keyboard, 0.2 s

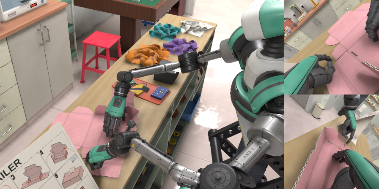R -57 859 917, -2 100 -3, -28 -3 -96, 96, tips 15 -15 122, 21 106 124, 4 109 124, -13 107 122, -28 103 103. L -107 860 697, 0 100 -1, 96 0 -28, 0, tips 33 -78 95, 29 -110 121, 6 -40 64, -10 -37 59, -22 -38 54. Base. Camera 873, 3 59 80, 100 -5 0

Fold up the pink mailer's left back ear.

R> x4 thumb 0 -5 0 middle 0 5 -1 L> a1 f6 w4
